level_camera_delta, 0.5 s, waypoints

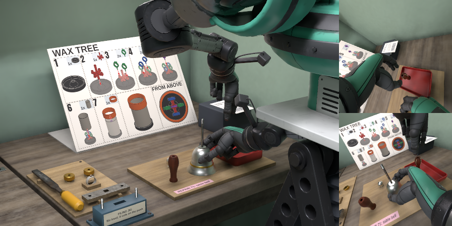R 82 551 1296, -79 61 4, 4 -1 100, 42, tips 16 18 124, 24 75 126, 8 77 125, -10 43 56, -22 42 51. L 154 476 1407, -1 100 1, -22 0 -98, 38, tips 14 -20 125, 24 -73 125, 7 -73 126, -10 -41 66, -22 -39 60. Base. Camera 602, 0 32 95, 100 0 0

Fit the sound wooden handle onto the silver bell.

R501507500499500499485t498516497i498493499m498490498r500500500l501499500 L434457451499535500501t500500500i500500501m500500500r500501500l500500500 B500500500
